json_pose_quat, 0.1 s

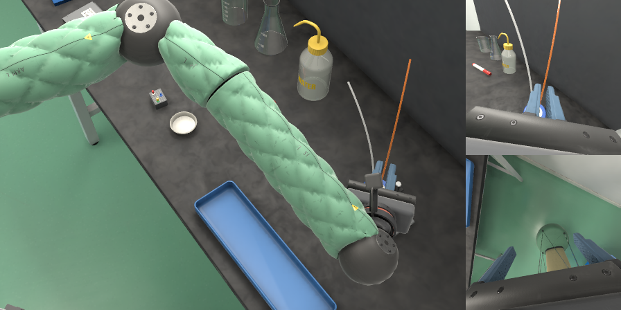R 542 27 1190, 0 0 -100, 0 -100 0, 110. L 928 568 1045, -3 95 -33, 100 3 0, 12. Camera 901 -39 2007, -21 49 -85, 94 34 -4
{"right": {"position": [0.542, 0.027, 1.190], "rotation": [0.001, 1.000, 0.000, -0.001], "gripper": 0.110}, "left": {"position": [0.928, 0.568, 1.045], "rotation": [0.419, -0.567, -0.584, -0.402], "gripper": 0.012}}

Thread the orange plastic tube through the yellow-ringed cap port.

{"right": {"rotation": [0.000, 1.000, 0.000, -0.001]}, "left": {"position": [0.928, 0.569, 1.049], "rotation": [0.416, -0.569, -0.586, -0.400]}}
